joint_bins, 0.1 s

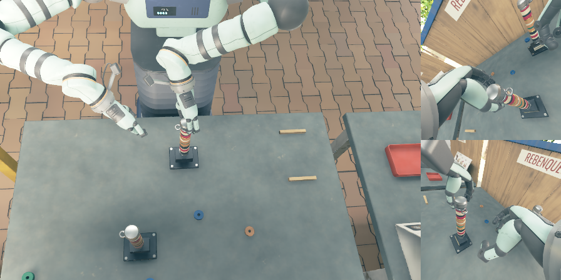R joints 64 75 -54 123 102 -53 57, 435 -123 273, -23 41 -88, 88 48 0, 28, tips 13 11 90, 13 67 92, 5 37 63. L joints 125 31 -105 113 109 -93 160, 432 5 264, -1 -1 -100, -91 -42 1, 39, tips 13 -13 104, 20 -65 105, 6 -66 105. Torso joints 263. Base. Camera 899 -55 1142, -42 13 -90, 9 99 10

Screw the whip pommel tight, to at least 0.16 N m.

128 128 128 128 128 128 128 91 128 128 128 128 128 128 128 128 128 128 128 128 128 128 128 128 127 128 128 128 128 128 128 128 128 128 128 128 128 128
